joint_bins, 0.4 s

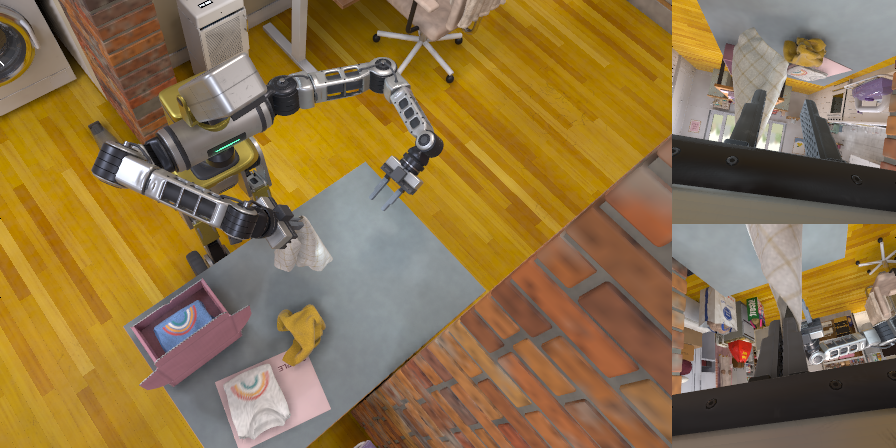R joints 153 13 -143 76 10 68 116, 452 2 430, 3 65 -76, -100 4 0, 2. L joints 99 75 -91 90 142 -75 -69, 454 280 257, 13 -80 -58, 99 15 0, 36. Torso joints 430. Base. Camera 874 -293 1546, -30 30 -90, 57 82 8

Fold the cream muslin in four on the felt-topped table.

131 124 134 128 112 125 140 1 122 135 127 136 135 135 122 84 128 128 128 128
